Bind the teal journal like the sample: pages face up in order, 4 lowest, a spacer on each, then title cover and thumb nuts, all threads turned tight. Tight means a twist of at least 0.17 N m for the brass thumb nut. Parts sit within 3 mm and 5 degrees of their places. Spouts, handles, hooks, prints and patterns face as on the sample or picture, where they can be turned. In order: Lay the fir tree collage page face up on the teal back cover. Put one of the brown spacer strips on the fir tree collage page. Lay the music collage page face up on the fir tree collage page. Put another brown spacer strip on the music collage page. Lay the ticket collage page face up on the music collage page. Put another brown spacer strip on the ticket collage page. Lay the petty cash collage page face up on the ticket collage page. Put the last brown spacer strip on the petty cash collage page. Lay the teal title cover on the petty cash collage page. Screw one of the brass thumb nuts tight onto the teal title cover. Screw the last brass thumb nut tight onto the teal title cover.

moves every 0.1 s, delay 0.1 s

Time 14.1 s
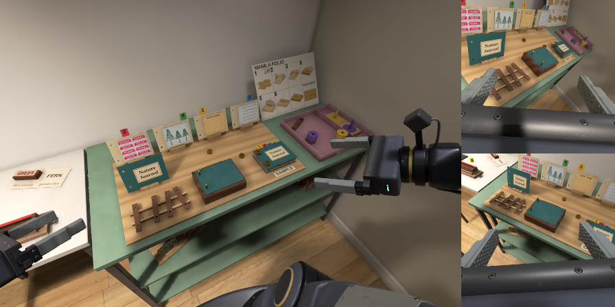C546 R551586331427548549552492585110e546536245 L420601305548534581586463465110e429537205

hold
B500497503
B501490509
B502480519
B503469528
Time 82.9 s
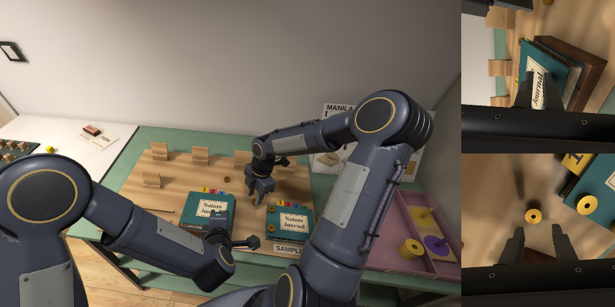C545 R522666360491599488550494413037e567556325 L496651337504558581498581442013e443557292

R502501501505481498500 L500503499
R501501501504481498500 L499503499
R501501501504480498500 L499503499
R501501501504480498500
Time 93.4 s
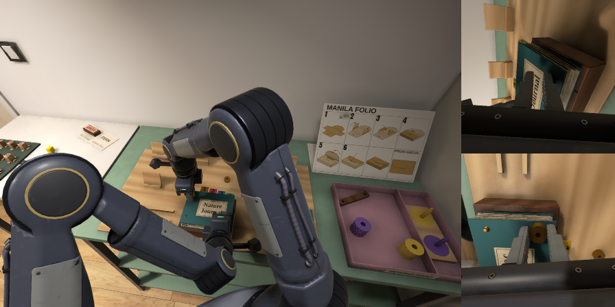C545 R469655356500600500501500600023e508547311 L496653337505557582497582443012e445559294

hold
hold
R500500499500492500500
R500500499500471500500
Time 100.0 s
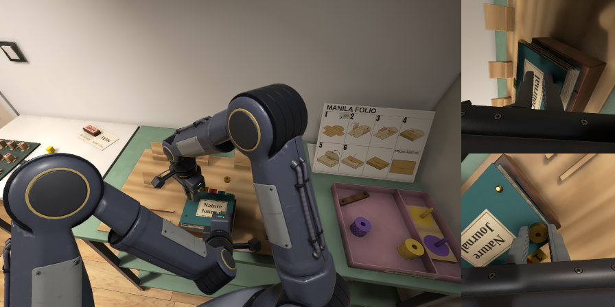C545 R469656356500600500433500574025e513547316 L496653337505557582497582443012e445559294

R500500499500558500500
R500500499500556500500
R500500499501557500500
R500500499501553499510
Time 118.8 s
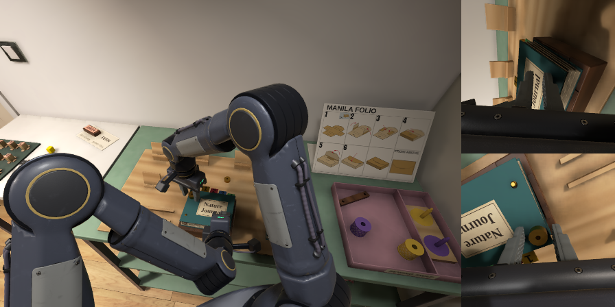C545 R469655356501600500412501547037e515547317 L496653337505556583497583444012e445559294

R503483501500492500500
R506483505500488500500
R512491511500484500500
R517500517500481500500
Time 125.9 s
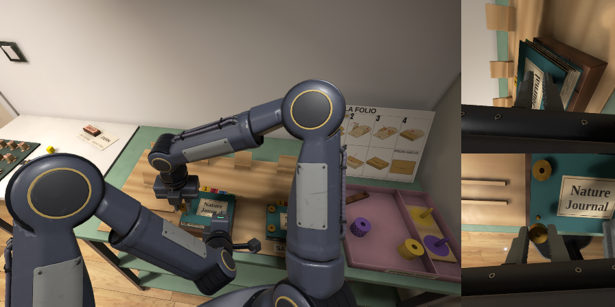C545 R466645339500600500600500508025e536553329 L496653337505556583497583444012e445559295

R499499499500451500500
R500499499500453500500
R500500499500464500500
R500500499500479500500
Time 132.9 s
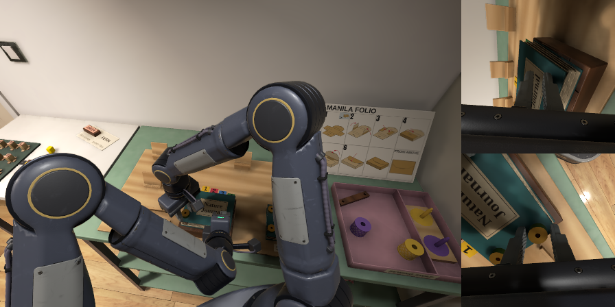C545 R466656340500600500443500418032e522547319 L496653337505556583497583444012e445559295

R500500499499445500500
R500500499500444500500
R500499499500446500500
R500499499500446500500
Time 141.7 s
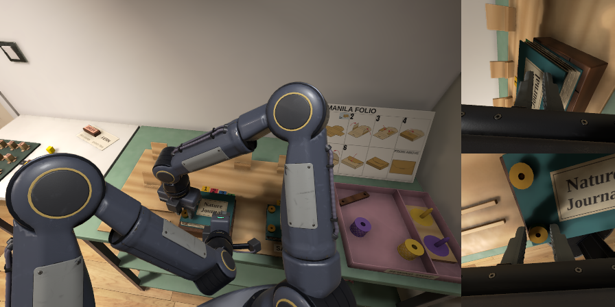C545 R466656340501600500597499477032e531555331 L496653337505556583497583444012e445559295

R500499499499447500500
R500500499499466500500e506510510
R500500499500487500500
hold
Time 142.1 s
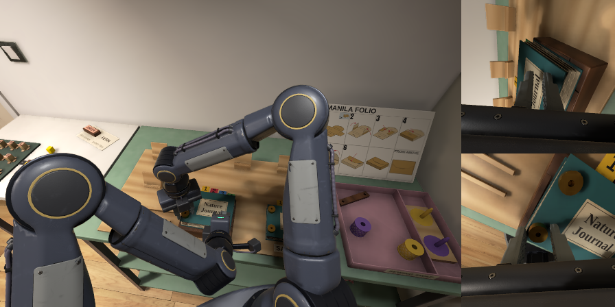C545 R466656340501600500590500544032e534559335 L496653337505556583497583444012e445559295

R500499499500500500479
hold
hold
hold
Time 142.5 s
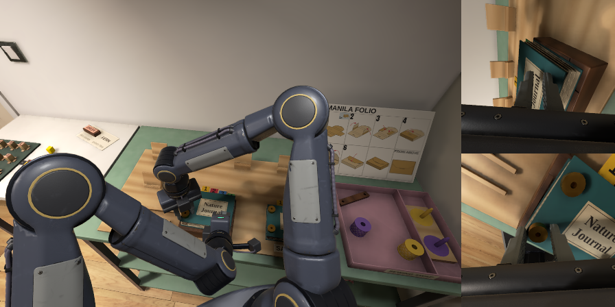C545 R466656340501600500589500546032e534559336 L496653337505556583497583444012e445559295

hold
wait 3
R500500499501523500500
R500500499501545500500
R500500499501555500500
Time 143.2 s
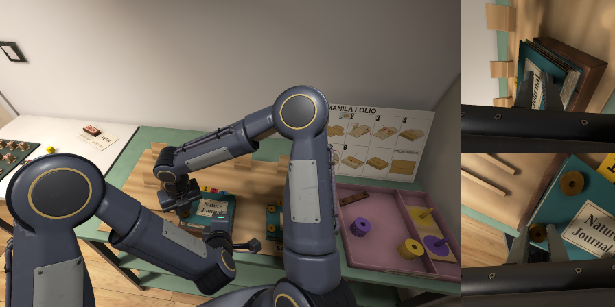C545 R466656340501600500590500543023e534558335 L496653337505556583497583444012e445559295

R500500499500555500500
R500500499500557500500
R500500499501556500500
R500500499501556499500
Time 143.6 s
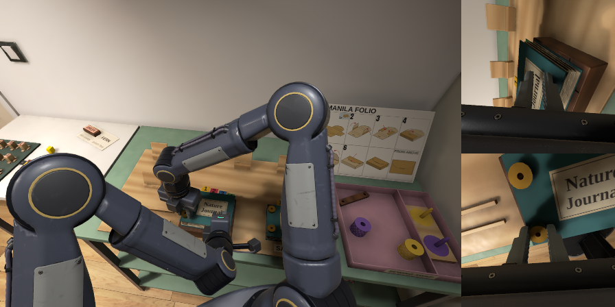C545 R466656340500600500590500456023e530554330 L496653337505556583497583444012e445559295

R500500500500557500500
R500500500500555500500
R500500500500556500500
R500500499500555500500
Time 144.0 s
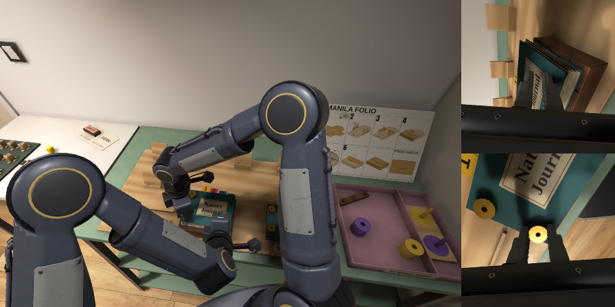C545 R466656340500600500530500405023e526550324 L496653337505556583497583444012e445559295

R500500499501556499500
R500500499500555499500
R500500499500556500500
R500500499501556500500
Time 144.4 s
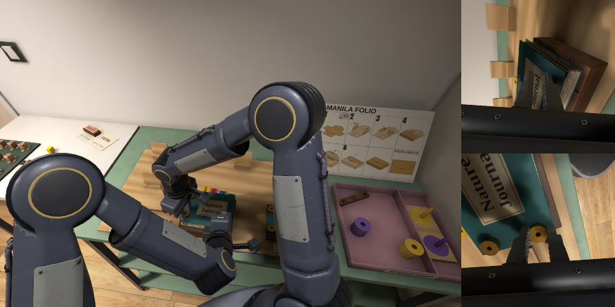C545 R466656340501600500451500413023e522547319 L496653337505556583497583444012e445559295

R500500500501556500500e491496489
R500500499501555500500
R500500499501556500500
R500500499501557500500
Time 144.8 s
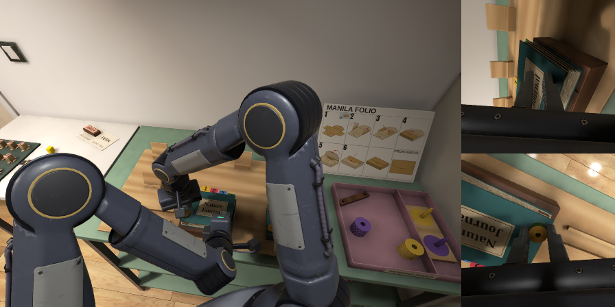C545 R466656340500600500403500475023e518545314 L496653337505556583497583444012e445559295

R500500499500555500500
R500500500500544499500
R500500500500533499500
R500500499501528500500
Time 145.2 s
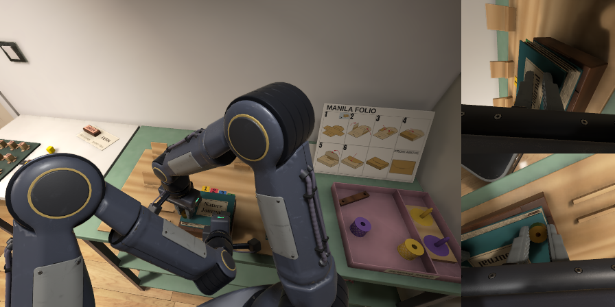C545 R466656340500600500409500542023e513543308 L496653337505556583497583444012e445559295

R500500499501527500500
R500500499500527500500
R500500499500527500500
R500500499500527500500
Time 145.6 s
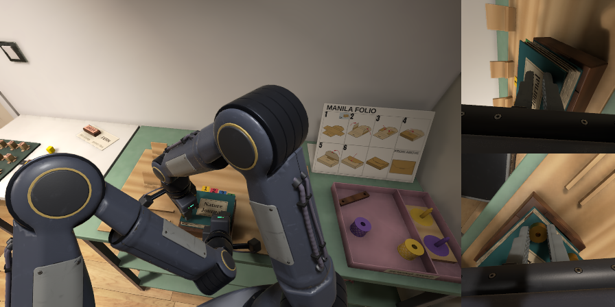C545 R466656340500600500438500579023e510543305 L496653337505556583497583444012e445559295

R500500499500527500500
R500500499500527500500
R500500499500527500500
R500500499500526499500
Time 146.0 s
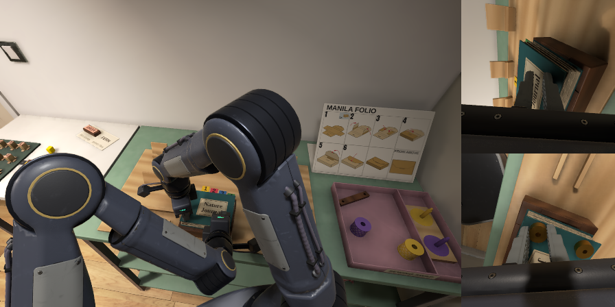C545 R466656340500600500474500597023e507543301 L496653337505556583497583444012e445559295

R500500499500526499500
R500500499500527500500
R500500499500528500500
R500500499501527500500
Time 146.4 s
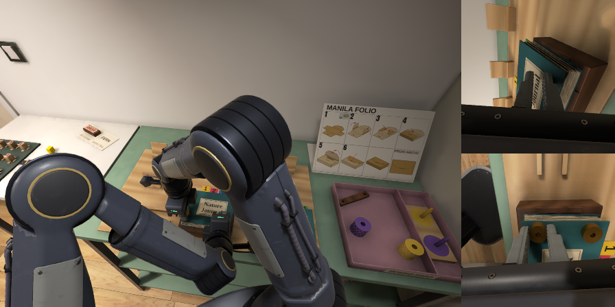C545 R466656340500600500512500599023e504543298 L496653337505556583497583444012e445559295

R500500499501527500500
R500500499500527500500
R500500499500525500500e487504487
R500500499500516500500
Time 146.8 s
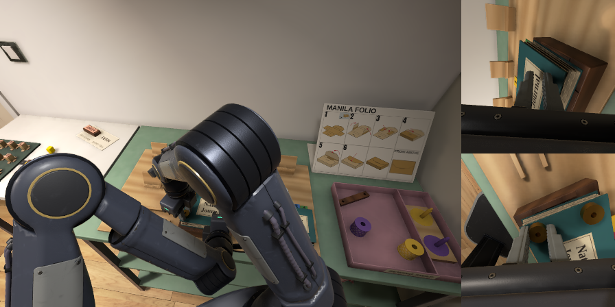C545 R466656340500600500546500589023e500543294 L496653337505556583497583444012e445559295

hold
hold
R500500499500500500510
hold
hold
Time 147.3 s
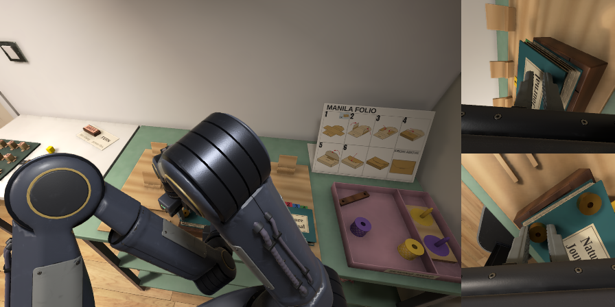C545 R466656340500600500562500579023e498544292 L496653337505556583497583444012e445559295

hold
hold
hold
R501499500501496500500
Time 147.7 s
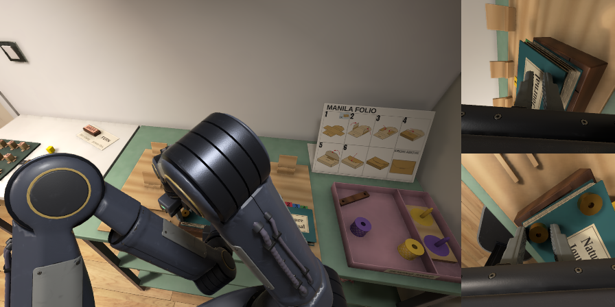C545 R466656340500600500562500579033e498544292 L496653337505556583497583444012e445559295

R501499500500477500500
R500500499500456500500
R501500500500446500500
R501499499500444500500
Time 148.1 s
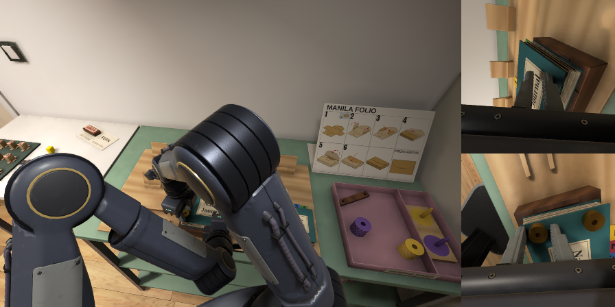C545 R466656340500600500533500594033e501543294 L496653337505556583497583444012e445559295

R500499499500444500500
R500499499500444500500
R500499500499444500500
R501499500499444500500
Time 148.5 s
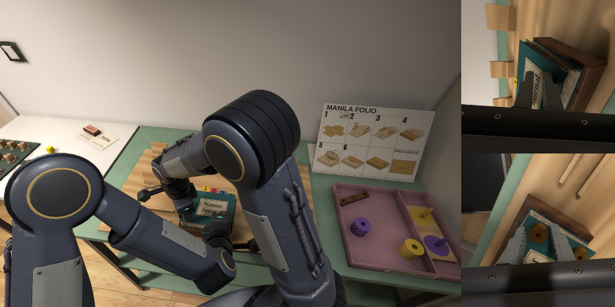C545 R466656340500600500445500584033e507542301 L496653337505556583497583444012e445559295

R500500499500443500500
R500500499500443500500
R500499499500444500500
R501499499500443500500
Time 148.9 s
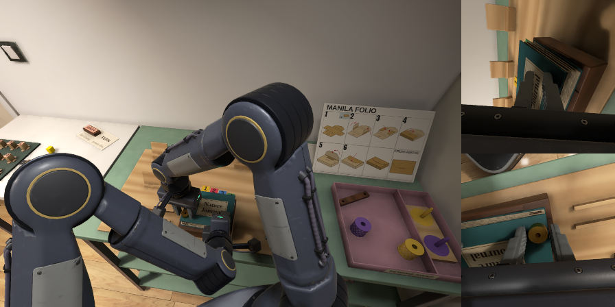C545 R466656340500600500404500527033e513543308 L496653337505556583497583444012e445559295

R501500499500443500500
R500500499499443500500
R500499499499443500500
R500499499500444500500
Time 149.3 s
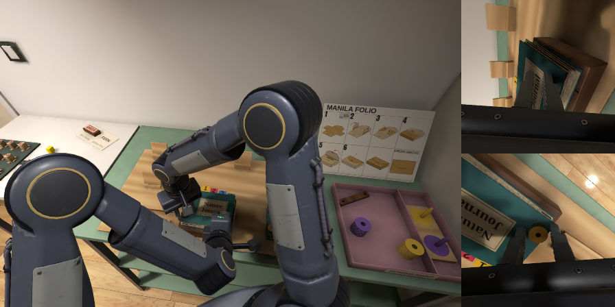C545 R466656340500600500415500447033e519545314 L496653337505556583497583444012e445559295

R500500500500444500500
R500500500500443500500
R500499499500444500500
R500499499500443500500
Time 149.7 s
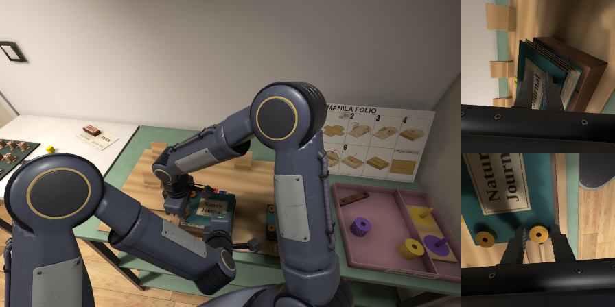C545 R466656340500600500491500400033e523547320 L496653337505556583497583444012e445559295

R500500499500443500500
R500500499500443500500
R500500499500443500500
R501499499500444500500
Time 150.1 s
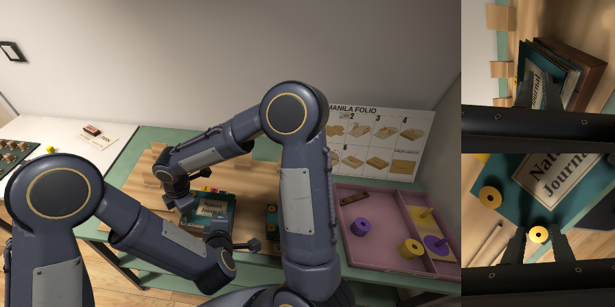C545 R466656340500600500567500426033e527550325 L496653337505556583497583444012e445559294

R500499499500443500500
R500500499500444500500
R500500499500444500500
R500499499500447500500
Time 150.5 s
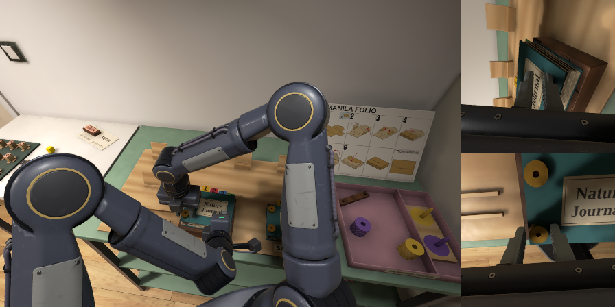C545 R466656340500600500600500499033e531554330 L496653337505556583497583444012e445559294

R500499499500467500500
R500500499500487500500
hold
R500500499500500500478
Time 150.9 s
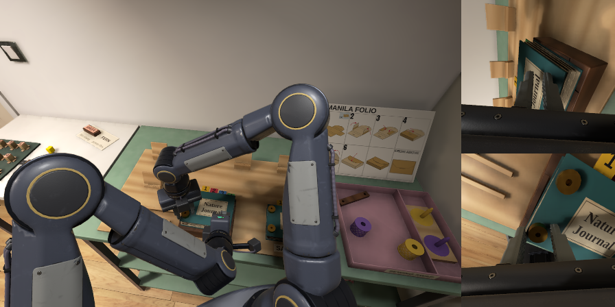C545 R466656340500600500593500538033e533557333 L496653337505556583497583444012e445559294

hold
hold
hold
hold
hold
